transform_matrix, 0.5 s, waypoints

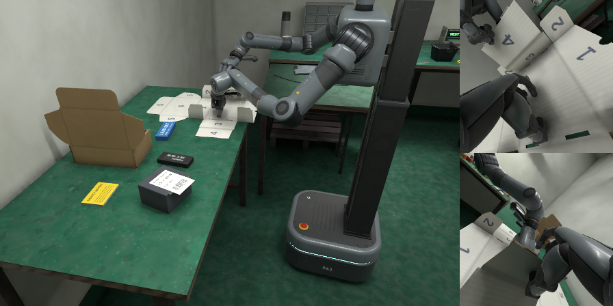R 604 -57 119, 19 45 -87, 9 88 47, 31, tips 16 14 108, 27 78 109, 6 44 75, -13 41 68. L 604 57 3, 14 4 -99, -34 94 -1, 28, tips 17 -15 108, 27 -75 108, 6 -44 75, -13 -40 67. Base. Camera 123 1356 662, 27 -80 -54, -95 -30 -2
right matrix: -0.978 0.089 0.188 0.604 0.167 0.876 0.452 -0.057 -0.125 0.474 -0.872 0.119; gripper: 0.031; thumb: 0.016 0.014 0.108; index: 0.027 0.078 0.109; middle: 0.006 0.044 0.075; ring: -0.013 0.041 0.068
left matrix: -0.929 -0.343 0.139 0.604 -0.341 0.939 0.037 0.057 -0.143 -0.013 -0.990 0.003; gripper: 0.028; thumb: 0.017 -0.015 0.108; index: 0.027 -0.075 0.108; middle: 0.006 -0.044 0.075; ring: -0.013 -0.040 0.067
base: 0.000 0.000 0.000

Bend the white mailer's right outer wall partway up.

right matrix: -0.977 0.088 0.194 0.608 0.181 0.823 0.538 -0.074 -0.112 0.561 -0.820 0.126; gripper: 0.027; thumb: 0.018 0.017 0.107; middle: 0.006 0.044 0.074; ring: -0.013 0.040 0.066
left matrix: -0.930 -0.344 0.130 0.604 -0.340 0.939 0.046 0.060 -0.138 -0.002 -0.990 -0.007; gripper: 0.034; thumb: 0.018 -0.014 0.108; index: 0.028 -0.085 0.112; middle: 0.006 -0.044 0.074; ring: -0.013 -0.041 0.067
